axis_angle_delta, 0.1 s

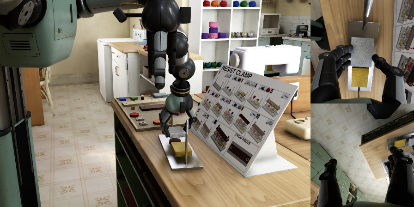R 455 -372 342, 0 0 -100, 0 100 0, 126, tips 0 -75 145, 23 74 147, 0 74 147, -23 74 147. L 502 5 73, -6 26 -96, 98 19 -1, 51, tips 0 33 145, 23 -30 146, 0 -36 147, -23 -35 146. Base. Camera 471 -995 461, -4 96 -28, 100 5 0

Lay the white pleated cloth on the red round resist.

right position: 0.0 0.0 0.0; thumb: 0.0 0.0 0.0; index: 0.0 0.0 0.0; middle: 0.0 0.0 0.0; ring: 0.0 0.0 0.0
left position: 0.0 0.0 -0.2; rotation: -0.62 -0.43 -0.66 0.1; gripper: 3.7; thumb: 0.0 -1.0 -0.3; index: 0.0 0.2 0.0; middle: 0.0 0.8 -0.1; ring: 0.0 0.6 -0.1
base: 0.0 0.0 0.0
